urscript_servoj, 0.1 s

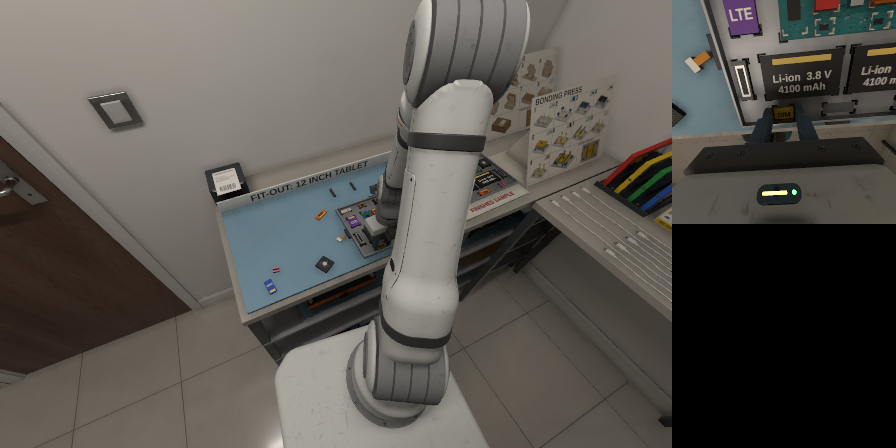R joints 22 25 136 0 19 -30, 392 -136 30, 0 0 -100, 13 -99 0, 32. Torso joints 492. Base. Head -17 52. Camera -4 128 697, 59 -18 -78, -29 -96 0
servoj([0.3875, 0.4287, 2.3756, 0.0005, 0.3366, -0.5177])
rq_move(181)
set_torso([0.492])
set_base([0.000, 0.000, 0.0000])
set_head([-0.2987, 0.8991])

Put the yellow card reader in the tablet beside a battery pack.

servoj([0.3879, 0.4029, 2.3765, 0.0016, 0.3604, -0.5187])
rq_move(158)
